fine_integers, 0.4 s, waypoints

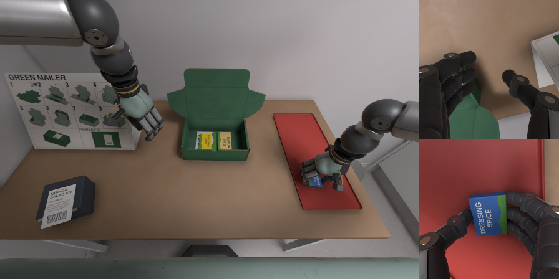R 401 -384 821, 0 0 -100, 20 98 0, 41, tips 0 -29 145, 23 28 146, 0 29 146, -23 30 146. L 489 199 995, 1 1 -100, 45 89 1, 34, tips 0 27 145, 23 -25 146, 0 -25 147, -23 -25 147. Base. Head 0 52. Camera 129 -1 1406, 61 0 -79, 0 -100 0
40100,-38445,82148,-3089,-31241,-8,4069,0,-2930,14468,2303,2838,14643,0,2908,14628,-2303,2976,14631,48867,19943,99547,7290,30501,134,3382,0,2653,14521,2303,-2492,14627,0,-2499,14702,-2303,-2504,14701,0,0,0,-26,9087

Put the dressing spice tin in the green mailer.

41245,-38448,85628,-3094,-31223,55,2624,0,-1865,14205,2303,2247,14544,0,2377,14543,-2303,2381,14534,48872,19897,99552,7289,30498,129,3368,0,2698,14531,2303,-2499,14628,0,-2488,14708,-2303,-2414,14618,-6,-1,1,-31,9090
